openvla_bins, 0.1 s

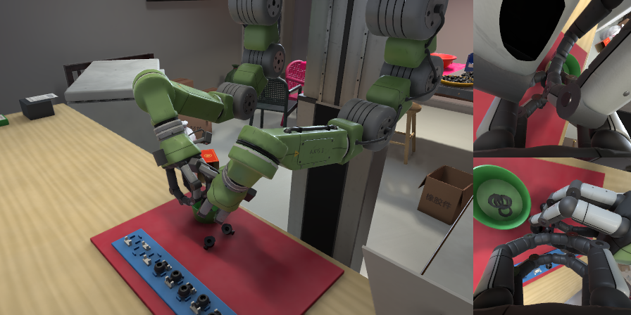R -79 96 705, 37 93 7, 59 -17 -79, 0, tips 18 -7 131, 18 5 130, -18 5 130, -18 -6 130. L -51 107 736, -34 46 82, 36 -75 56, 15, tips 18 15 146, 18 -17 147, -18 -5 143, -18 7 143. Base. Camera 508, 0 -89 -45

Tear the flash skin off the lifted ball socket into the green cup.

124 125 129 128 128 128 0 128 129 127 128 126 127 128 127 127 128 129 127 128 129 127 126 130 129 0 128 128 128 128 128 128 128 128 128 128 128 128 128 128 128
